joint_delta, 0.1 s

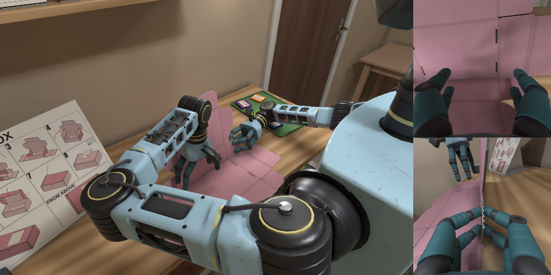R joints 41 34 -47 50 132 -86 -5, 508 -153 35, -9 97 -22, 98 4 -20, 0, tips 18 -5 126, 19 7 128, -19 6 128, -19 -7 129. L joints 75 30 -82 100 78 -91 -21, 449 67 85, -1 -3 -100, 0 100 -3, 106, tips 19 61 131, 19 -61 131, -19 -61 132, -19 61 131. Torso joints 753. Base. Camera 7 426 659, 59 -52 -61, -66 -75 1

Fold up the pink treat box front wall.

R498499501499501499498500t500514492i500472481m500474482r500528480 L502443487449484496508499i500500500r500500500 B500500500
